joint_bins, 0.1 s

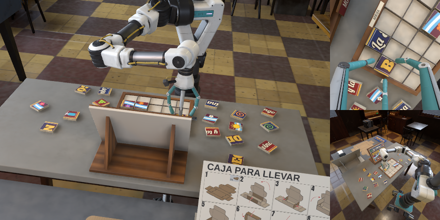R joints 74 54 -64 110 -99 103 75, 473 -203 30, 0 0 -100, -92 38 0, 75, tips 0 -42 200, 36 21 199, -41 24 200. Torso joints 283. Base. Camera 1759 -685 936, -80 26 -54, 27 96 6

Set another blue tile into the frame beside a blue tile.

128 136 131 134 132 129 127 105 128 128 128 128 128 128 129 127 128 128 128 128 128
